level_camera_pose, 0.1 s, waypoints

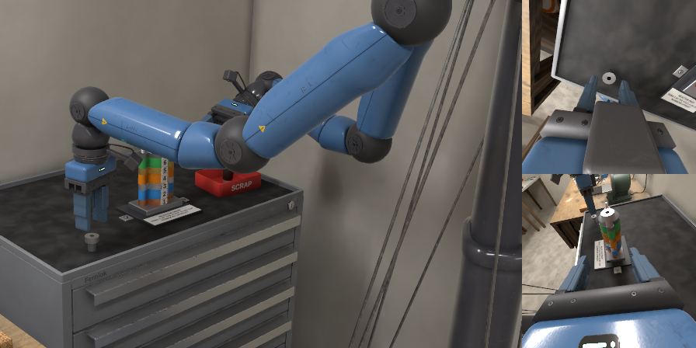R -89 565 1737, -62 42 -66, -73 0 69, 72. L -286 639 1431, 0 100 0, 45 0 89, 41. Base. Camera 705, 2 35 94, 100 -6 0
R478641684438542434427500569072 L429660608500600500545500589041 B500500500

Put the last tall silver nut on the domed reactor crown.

R478641684437542435428500570072 L429661608500600500546500589041
